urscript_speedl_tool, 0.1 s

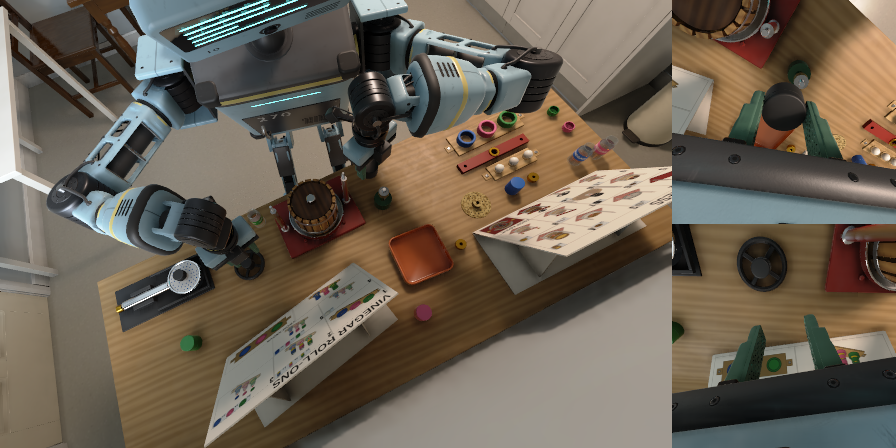R -272 677 181, 0 100 -1, 77 0 64, 42. L 24 621 371, 0 100 0, 71 0 71, 41. Base. Camera 851, -8 93 35, 100 9 0

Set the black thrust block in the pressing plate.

speedl(in_tool([0.000, 0.000, 0.000, 0.00, 0.00, 0.00]), a=5) # right
rq_move(157) # right
speedl(in_tool([0.140, -0.231, -0.044, -0.04, 0.03, 0.25]), a=5) # left
rq_move(182) # left
set_base([0.000, 0.000, 0.00])
